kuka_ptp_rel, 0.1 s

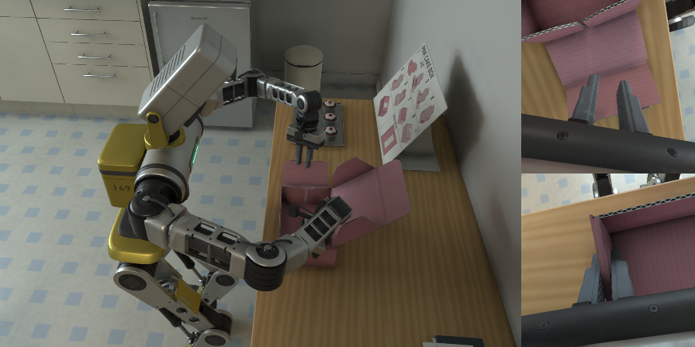R joints 89 26 -103 85 -65 94 -125, 386 -111 49, -49 -2 -87, -3 100 0, 9. L joints 64 55 -56 112 89 -98 113, 403 211 105, -3 -20 -98, -87 49 -7, 22. Torso joints 367. Base. Camera 377 -956 1140, -7 73 -68, 100 9 -1

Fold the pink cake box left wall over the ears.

R: GRIP(5.7)
L: PTP_REL {A1 -0.24, A2 1.38, A3 0.20, A4 0.42, A5 0.01, A6 -0.22, A7 -4.70}
L: GRIP(19.0)
